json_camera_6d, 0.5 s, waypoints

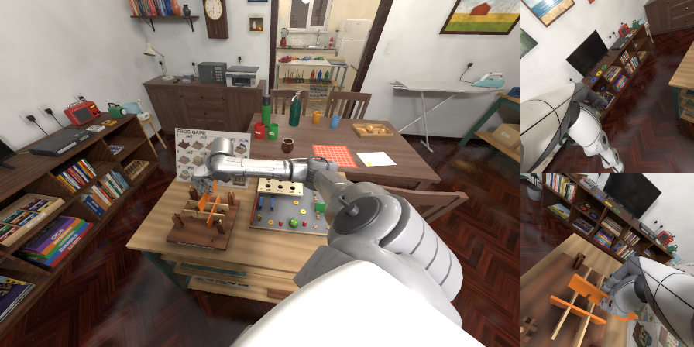R -225 78 740, 7 75 65, -97 -11 23, 2, tips 17 42 134, 26 60 136, 7 60 135, -12 42 66. L -512 262 47, 0 74 67, 84 36 -41, 104, tips 9 10 133, 25 -112 135, 6 -113 135, -11 -113 131. Base. Head -42 42. Camera 719, 0 -74 -67
{"right": {"position": [-0.225, 0.078, 0.740], "rotation": [-0.240, 0.649, -0.722, -0.968, -0.105, 0.227], "gripper": 0.002, "thumb": [0.017, 0.042, 0.134], "index": [0.026, 0.060, 0.136], "middle": [0.007, 0.060, 0.135], "ring": [-0.012, 0.042, 0.066]}, "left": {"position": [-0.512, 0.262, 0.047], "rotation": [0.546, -0.560, 0.623, 0.838, 0.364, -0.407], "gripper": 0.104, "thumb": [0.009, 0.010, 0.133], "index": [0.025, -0.112, 0.135], "middle": [0.006, -0.113, 0.135], "ring": [-0.011, -0.113, 0.131]}, "base": [0.000, 0.000, 0.000], "head": [-0.733, 0.734]}

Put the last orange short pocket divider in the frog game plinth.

{"right": {"position": [-0.279, 0.107, 0.754], "rotation": [-0.143, 0.658, -0.739, -0.988, -0.054, 0.143], "gripper": 0.000, "thumb": [0.018, 0.054, 0.130], "index": [0.025, 0.052, 0.134], "middle": [0.006, 0.053, 0.132], "ring": [-0.012, 0.042, 0.065]}, "left": {"position": [-0.511, 0.262, 0.046], "rotation": [0.546, -0.561, 0.622, 0.838, 0.364, -0.407], "gripper": 0.104, "thumb": [0.009, 0.010, 0.133], "index": [0.025, -0.112, 0.135], "middle": [0.006, -0.113, 0.135], "ring": [-0.011, -0.113, 0.131]}, "base": [0.000, 0.000, 0.000], "head": [-0.733, 0.734]}
